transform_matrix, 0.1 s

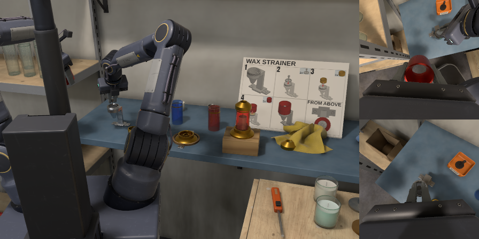R 529 -27 139, 50 19 -85, 35 -94 0, 11. L 438 122 265, 41 -9 -91, -59 -78 -19, 58. Base. Camera -870 -295 681, 91 -1 -42, -2 -100 -3
right matrix: 0.794 0.351 0.495 0.529 0.297 -0.936 0.187 -0.027 0.530 -0.001 -0.848 0.139; gripper: 0.011
left matrix: 0.694 -0.590 0.414 0.438 -0.615 -0.784 -0.086 0.122 0.375 -0.195 -0.906 0.265; gripper: 0.058
base: 0.000 0.000 0.000

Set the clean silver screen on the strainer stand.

right matrix: 0.795 0.351 0.495 0.529 0.298 -0.936 0.187 -0.028 0.529 -0.001 -0.848 0.133; gripper: 0.000
left matrix: 0.694 -0.590 0.414 0.438 -0.615 -0.784 -0.086 0.122 0.375 -0.195 -0.906 0.266; gripper: 0.048
